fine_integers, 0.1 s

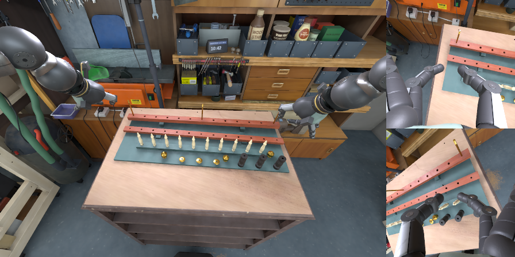R 590 -321 220, 51 11 -85, -33 -89 -32, 24, tips 0 -22 145, 23 103 129, 0 20 146, -23 103 129. L 608 357 253, 57 6 -82, 10 -100 0, 24, tips 0 22 144, 23 -101 131, 0 -20 147, -23 -101 131. Base. Head 3 48. Camera 134 4 648, 67 3 -74, 5 -100 0
59032,-32065,22028,-27577,6029,-7197,2393,0,-2185,14499,2303,10289,12881,0,1978,14622,-2303,10290,12881,60808,35736,25274,-29586,-1453,-9375,2424,0,2226,14442,2303,-10073,13089,0,-1968,14658,-2303,-10070,13092,0,0,0,502,8320

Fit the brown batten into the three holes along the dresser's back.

59621,-33011,22729,-28452,4671,-7988,2401,0,-2129,14439,2303,10282,12889,0,2012,14632,-2303,10282,12889,60803,35709,25241,-29590,-1426,-9397,2448,0,2212,14448,2303,-10363,12800,0,-2037,14684,-2303,-10361,12802,8,8,1,502,8320
